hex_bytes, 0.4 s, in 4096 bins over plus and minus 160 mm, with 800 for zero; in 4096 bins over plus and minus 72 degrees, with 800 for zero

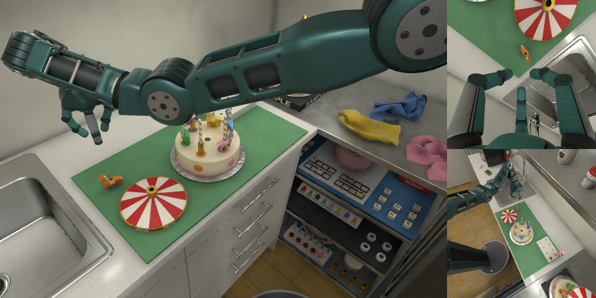R -302 450 562, -3 100 6, -52 4 -85, 35, tips 0 -26 153, 22 13 152, -22 13 152. Base. Camera 654, 2 66 75, 100 -2 0

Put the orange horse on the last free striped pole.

81C8139CC800800800C17800800800800800800800800800800800800
